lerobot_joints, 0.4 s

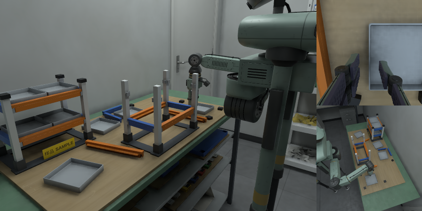R joints 96 99 -79 111 102 -97 17, 576 -286 67, 0 0 -100, -1 -100 0, 33. Torso joints 614. Base. Camera 1 809 461, 57 -76 -31, -80 -60 -1
{"j1.pos": 95.8, "j2.pos": 98.7, "j3.pos": -79.2, "j4.pos": 111.3, "j5.pos": 102.0, "j6.pos": -96.6, "j7.pos": 17.4, "grip.pos": 28, "t1.pos": 613.5, "forward.pos": 0.0, "left.pos": 0.0, "turn_left.pos": 0.0}

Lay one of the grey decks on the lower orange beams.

{"j1.pos": 96.1, "j2.pos": 97.2, "j3.pos": -82.3, "j4.pos": 112.4, "j5.pos": 99.6, "j6.pos": -94.3, "j7.pos": 17.6, "grip.pos": 13, "t1.pos": 613.7, "forward.pos": -0.1, "left.pos": 0.2, "turn_left.pos": 0.0}
